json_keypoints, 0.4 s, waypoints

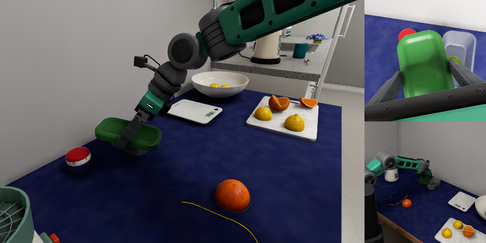R 356 -649 110, 50 -36 -79, -58 -81 0, 97. Camera 457 -169 388, -42 -77 -47, -87 49 -2
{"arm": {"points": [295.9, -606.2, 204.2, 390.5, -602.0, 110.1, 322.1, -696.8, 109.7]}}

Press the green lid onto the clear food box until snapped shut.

{"arm": {"points": [293.0, -649.6, 210.1, 377.7, -695.1, 120.5, 283.2, -745.5, 120.8]}}
